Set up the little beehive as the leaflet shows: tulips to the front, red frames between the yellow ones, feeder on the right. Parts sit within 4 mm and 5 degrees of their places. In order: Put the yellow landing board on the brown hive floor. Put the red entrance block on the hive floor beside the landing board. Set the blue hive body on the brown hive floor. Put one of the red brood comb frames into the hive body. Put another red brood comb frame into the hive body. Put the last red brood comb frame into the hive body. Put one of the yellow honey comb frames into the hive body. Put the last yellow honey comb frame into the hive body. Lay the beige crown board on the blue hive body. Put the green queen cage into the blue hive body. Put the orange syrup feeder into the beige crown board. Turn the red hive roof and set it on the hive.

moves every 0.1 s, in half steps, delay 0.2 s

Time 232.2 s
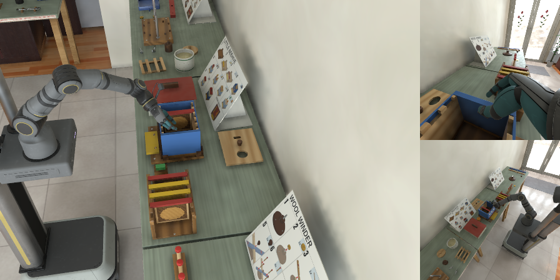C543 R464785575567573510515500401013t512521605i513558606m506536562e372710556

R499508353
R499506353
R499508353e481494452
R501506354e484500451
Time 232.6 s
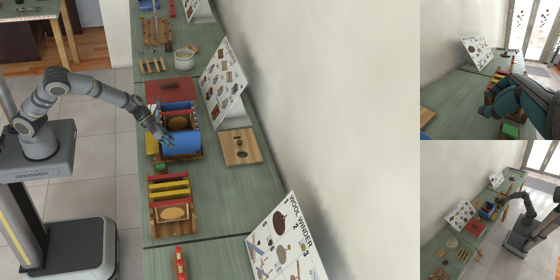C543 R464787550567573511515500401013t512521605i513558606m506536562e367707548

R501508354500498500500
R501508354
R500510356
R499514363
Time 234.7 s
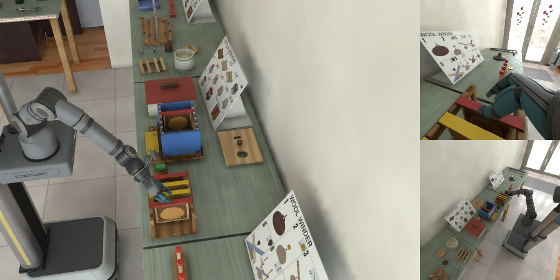C543 R464796494567573511516500401013t512521605i513558606m506536562e367714529

R501538501e509524478
R500532500
R500526500
R501516501
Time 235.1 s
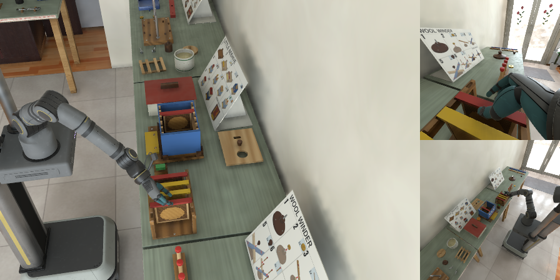C543 R464802495567573511516500401016t512519605i513559606m506536562e369718526

hold
hold
hold
Rt501505499i500495499
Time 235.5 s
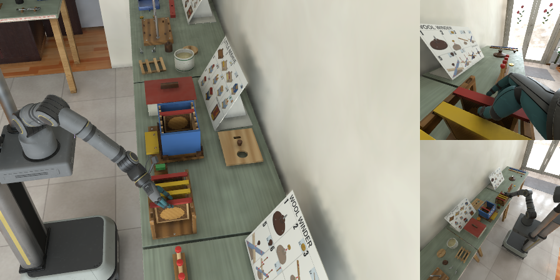C543 R464804495567573511516500401016t512519605i513559606m506536562e369719525

Rt500507500i500493500
Rt500506500i500494500
Rt500504500i500500499
Ri500496499
Rt501506498i501491498m500500499
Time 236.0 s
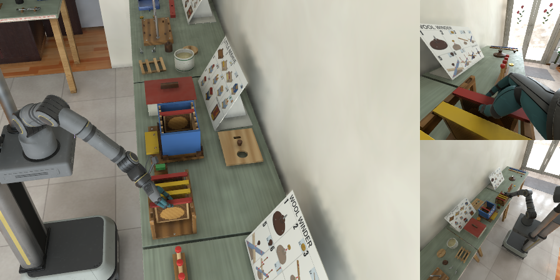C543 R464804495567573511516500401009t512525605i513555605m506536562e369719525

R500496500t501507498m500500497
R500478500i502490498
R499454501m500500497
R499424501499500499500m500500497
R499400501i501492498
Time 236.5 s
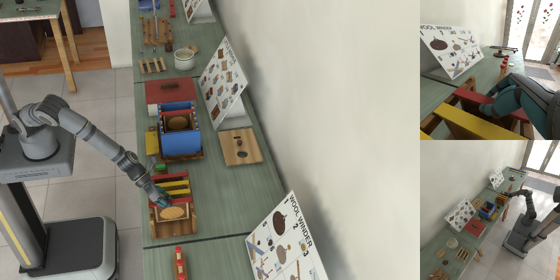C543 R464802495567573511516500401007t513525605i513553606m506536559e368718526

R500380500m500500497
R499368504
R501370523
R502384549m500501499
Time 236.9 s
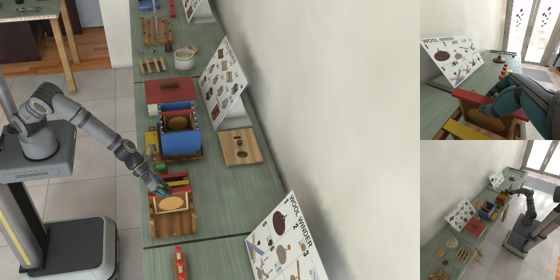C543 R464783495567573510516499401008t513525605i513553606m506536556e363708534

R502412582
R501440610
R502464630
R503478639
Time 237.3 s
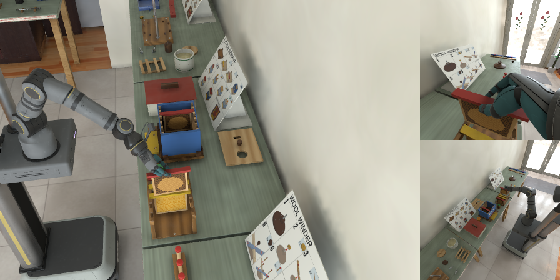C543 R464767506568573511516499401008t513525605i513553606m506537555e357701542

R502484640
R502484640
R502486640e503498527
R503486642
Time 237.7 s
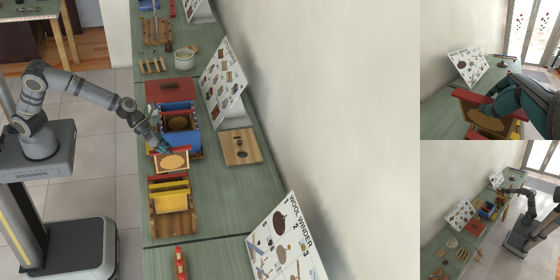C543 R464764529568573510516499401008t512525605i513553606m506537555e355699549

R502488640
R502486640
R502486640
R502486640
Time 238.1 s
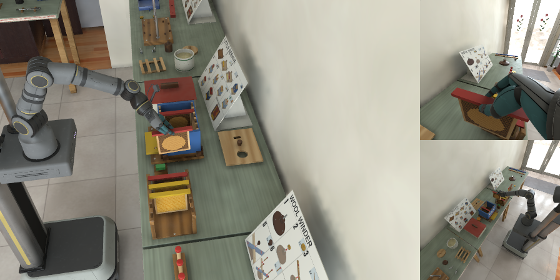C543 R465761553568573510516499401008t512525605i513553606m506537555e357699553

R502488640
R502490640
R501492637
R502494630
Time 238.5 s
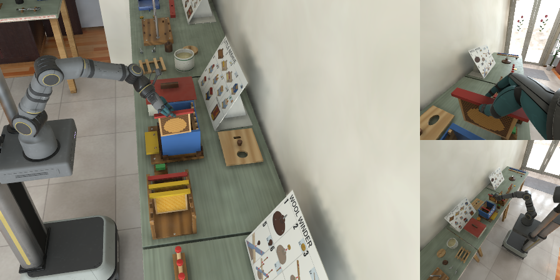C543 R465759576568573510516499401008t512525605i513553606m506537555e363703559

R502502616
R500508599
R500520575
R500526551
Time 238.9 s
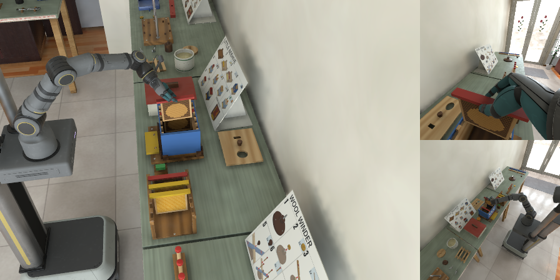C543 R465759597567573510516499401008t512525605i513553606m506537555e370709568

R502522528
R501510511
hold
hold
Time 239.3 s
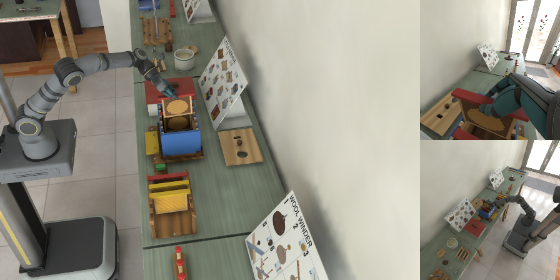C543 R465763604567573510516499401008t512525605i513553606m506537555e373712571

Rt502508498m500500499
hold
hold
R500498494
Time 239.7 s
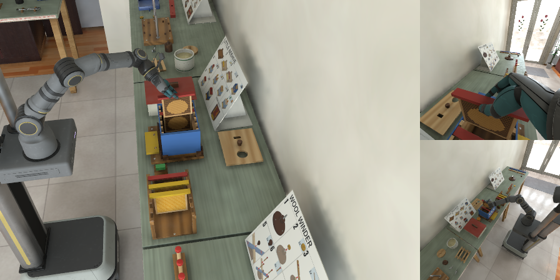C543 R465763604568573511516499401008t513525605i513553606m506537554e373712571

hold
hold
hold
hold
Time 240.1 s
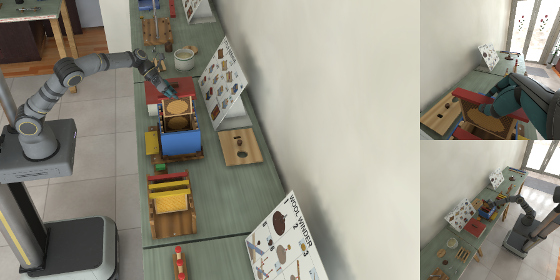C543 R465763604568573511516499401008t513525605i513553606m506537554e373712571

R500502497500502503500
R501506496499504504500
R501518496
R503534497
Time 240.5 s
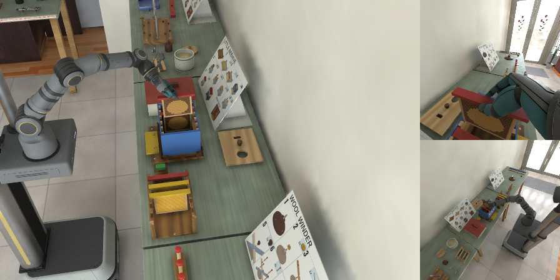C543 R465764603567574510515499401008t513525605i513553606m506537554e373712571

R500558497
R499578499
R499592499
R499598499
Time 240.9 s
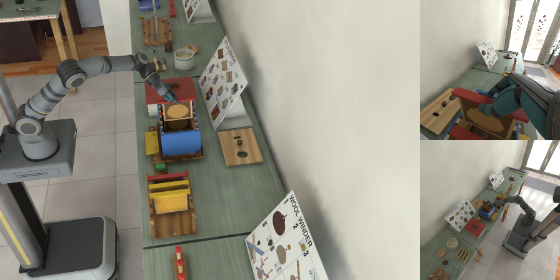C543 R465772603566574509514499401008t513525605i513553606m506537554e375715572

R499592499
R499578499
R500560497
R501542499
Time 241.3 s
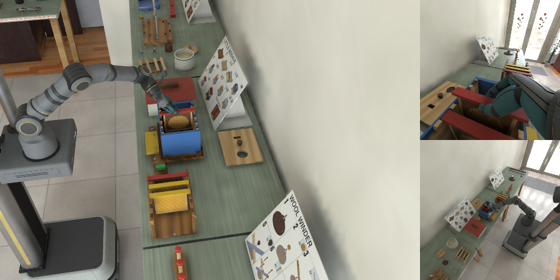C543 R465787603566574509514499401008t513525605i513553606m506537554e379720574

R499524499
hold
R499502499
hold
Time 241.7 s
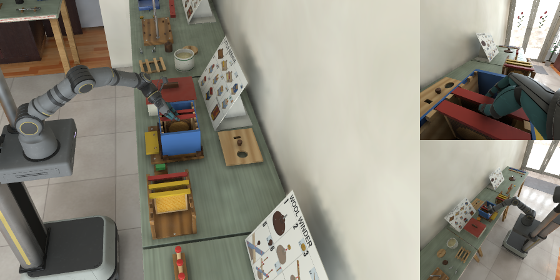C543 R465793603566574509514499401008t513525605i513553606m506537554e381723575

hold
Rt500504499i500496499
Rt500499500i500499500
Ri500501500
Rt500498500i500502500
Rt500498500i500502500
R501500499t500497500i500503500
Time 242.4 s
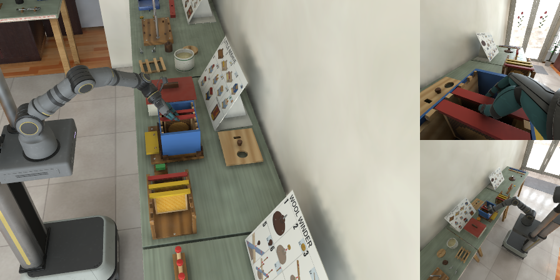C543 R465793603566574509514499401011t513523605i513555606m506537554e381723575

Rt500496500i500503500
Rt500496500
Rt500495500
hold
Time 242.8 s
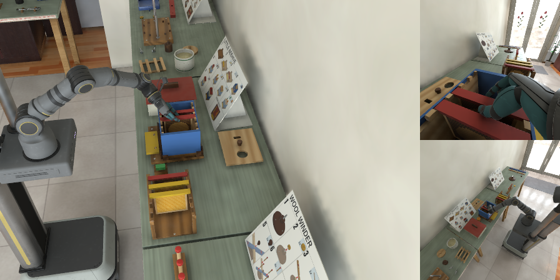C543 R465793603566574509514499401014t513521604i513558606m506537554e381723575

hold
Rt500495500
R500488500
R499470499t501494501
R497456479
R495452442t500498501
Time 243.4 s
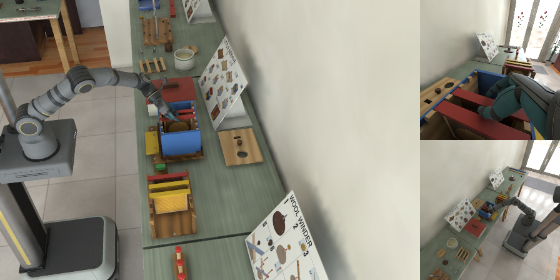C543 R465792603566574509515499401017t513518604i513558606m506537554e380722575

R493462406t500503500i500501499m500499503
R490476379501500499500t499505499i500500499m500500505
R489488365m500499506
R487496358m500500505e461454436
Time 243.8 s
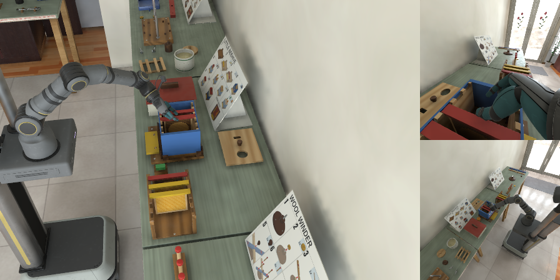C543 R464785591567574509515499401017t514518605i513558605m506537556e376714567

R488502356500498500500
R488504356t500501500i500499500m499500502
R487506358
R487506358
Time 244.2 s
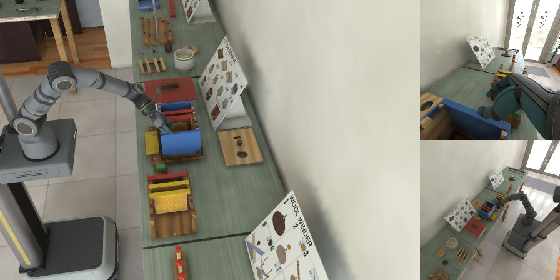C543 R462785567567573510516500401014t513520604i513558605m506536561e369707557

R487512358501500501500
R487518363
R489526376501500499500
R491534396
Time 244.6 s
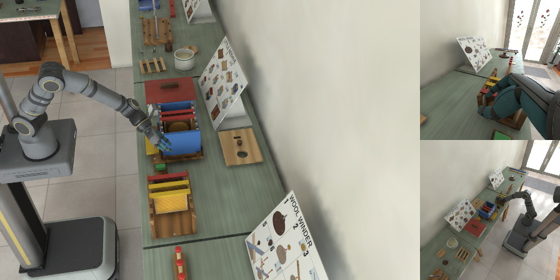C543 R460787544567574511516500401013t513521604i513558605m505536562e364704551

R494544420
R497548446
R498540469500500500500
R499524486
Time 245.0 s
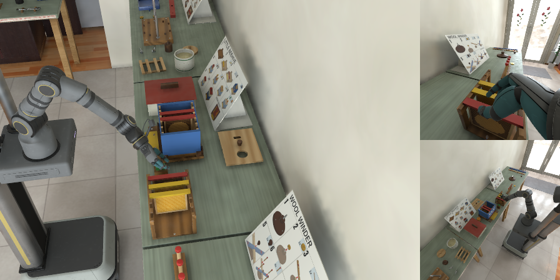C543 R459793529567573511516500401013t513521604i513558605m505536562e366706546

hold
hold
R500500500
hold
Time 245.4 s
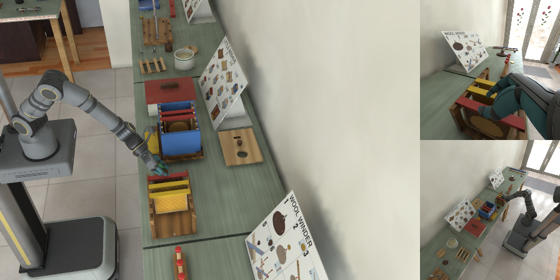C543 R459796527567573511516500401013t513521604i513558605m505536562e367707545

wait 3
R501500501
hold
hold
R499518501t500498500i500502500
R497536500e516520485
R497546500
R500540500
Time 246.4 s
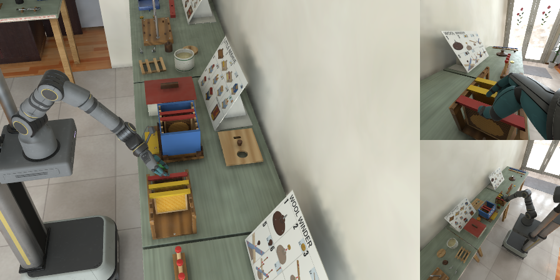C543 R459799527567573511516500401015t513520604i513559605m505536562e369708544

R500526500
hold
hold
hold
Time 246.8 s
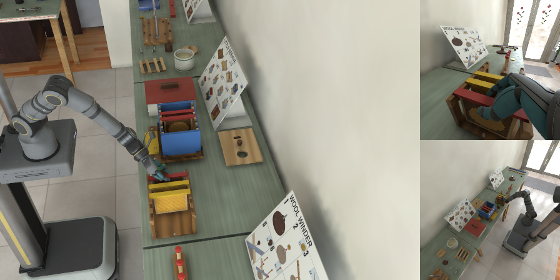C543 R459804527567573511516500401016t513519604i513560605m505536562e371712542

hold
Rt500505500i500495500
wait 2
Rt500504500i499500500
hold
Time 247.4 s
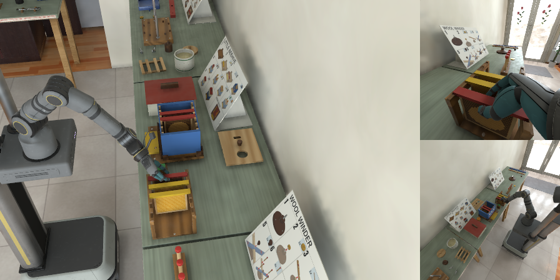C543 R459804527567573511516500401011t513523604i513556605m505536562e371712542

Rt500503500
Rt500501500i500497500
Rt500504498i501492498m500500499
R501490499t500505498m501500497
R501470499t500506498i501492498
R500442500m500500497
R500418500t501507499i501494499m500500497
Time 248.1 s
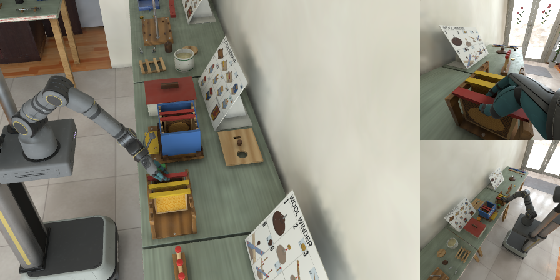C543 R459804527567573511516500401007t513525604i513554605m505536560e370711543

R500396500
R500380500m500500497
R502372507
R503374521
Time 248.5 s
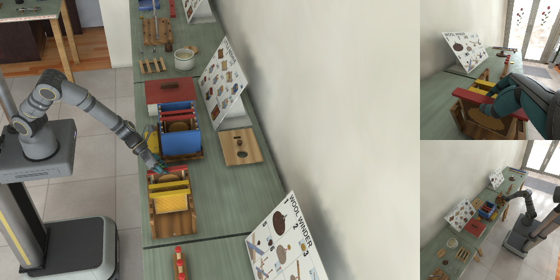C543 R459790527567573511516500401007t513526604i513555606m506536557e362703546

R506390548
R511416582i501493498m500501499
R514442608
R516460624
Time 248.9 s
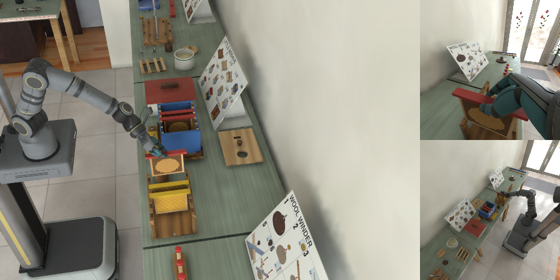C543 R459770532568573511516500401007t513526604i513555606m505536555e353698551

R515470631
R515476634
R515478634
R517480632
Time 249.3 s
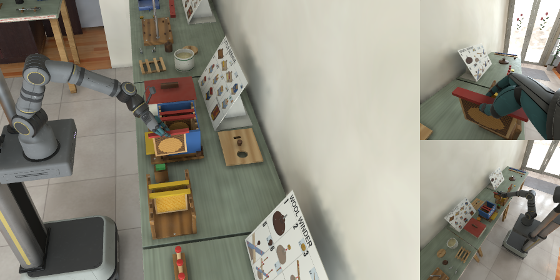C543 R462763552567573511516500401007t513526604i513554605m506537554e355698556

R515482628
R515486625
R513492615
R512500601
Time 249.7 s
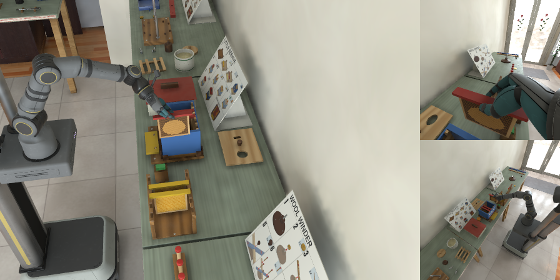C543 R464760574567573511516500401007t513526604i513554605m506537554e362702561

R508508582
R507520559
R504522538t502506498
hold
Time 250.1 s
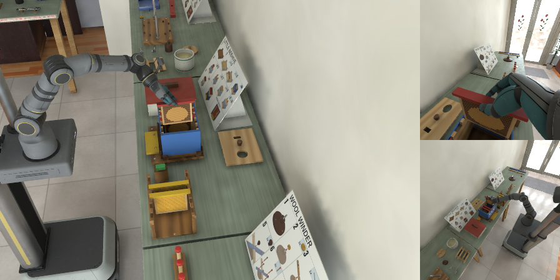C543 R466760591567573511516500401007t513526604i513554605m506537554e368707567

hold
hold
hold
R501498499
